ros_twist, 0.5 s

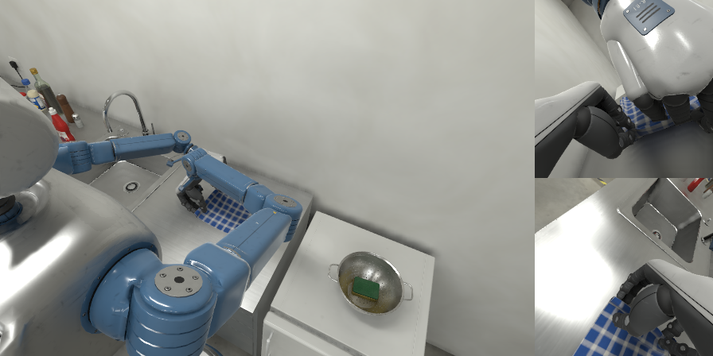R 599 163 102, 0 -40 -91, 0 91 -40, 31, tips 21 41 177, 33 92 178, 8 93 178, -14 58 91, -30 55 84. L 747 141 112, -1 -43 -90, 0 90 -43, 0, tips 25 -47 175, 34 -65 176, 4 -63 175, -14 -61 80, -31 -60 72. Camera -10 -437 1149, 63 29 -72, 45 -89 3

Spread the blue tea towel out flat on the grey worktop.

right_twist: {linear: {x: -0.001, y: -0.011, z: 0.079}, angular: {x: 0.00, y: 0.00, z: 0.00}}
right_gripper: {position: 0.026}
right_thumb: {thumb_x: -0.001, thumb_y: 0.005, thumb_z: 0.000}
right_index: {index_x: 0.001, index_y: -0.006, index_z: 0.000}
right_middle: {middle_x: 0.001, middle_y: -0.005, middle_z: 0.000}
right_ring: {ring_x: 0.000, ring_y: 0.000, ring_z: 0.005}
right_little: {little_x: 0.000, little_y: 0.000, little_z: 0.000}
left_twist: {linear: {x: 0.000, y: 0.000, z: 0.000}, angular: {x: 0.00, y: 0.00, z: 0.00}}
left_gripper: {position: 0.000}
left_thumb: {thumb_x: 0.000, thumb_y: 0.000, thumb_z: 0.000}
left_index: {index_x: 0.000, index_y: 0.000, index_z: 0.000}
left_middle: {middle_x: 0.000, middle_y: 0.000, middle_z: 0.000}
left_ring: {ring_x: 0.000, ring_y: 0.000, ring_z: 0.000}
left_little: {little_x: 0.000, little_y: 0.000, little_z: 0.000}
